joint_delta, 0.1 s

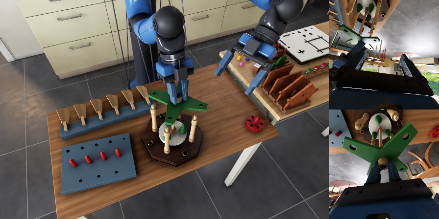R joints 27 9 118 2 -108 -5, 479 -413 1006, 31 -13 -94, 37 93 -1, 24. L joints -35 57 39 38 -74 -63, 592 -310 1075, -6 -69 -72, 100 -9 0, 94. Torso joints 743. Base. Camera 742 -764 1512, -41 45 -79, 74 67 -1

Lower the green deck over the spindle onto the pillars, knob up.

R505477516502506495477 L500501498500501499500 B500500500
